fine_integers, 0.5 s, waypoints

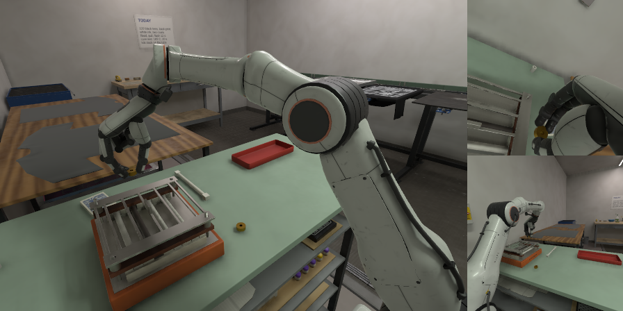R 686 241 169, 0 -2 -100, 34 94 -2, 16, tips 22 48 176, 33 86 178, 9 85 178, -14 61 79, -31 60 72. Base. Camera 57 355 468, 73 -53 -42, -60 -80 -2
68572,24078,16914,-5456,-30929,253,1650,2175,4750,17626,3341,8555,17775,912,8504,17801,-1415,6143,7926,-3124,5982,7244,0,0,0

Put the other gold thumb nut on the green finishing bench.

70521,12251,15241,-5581,-30895,430,149,2179,5842,17307,3248,8100,17633,887,7844,17540,-1434,6188,7887,-3050,5928,7280,-7,9,-3
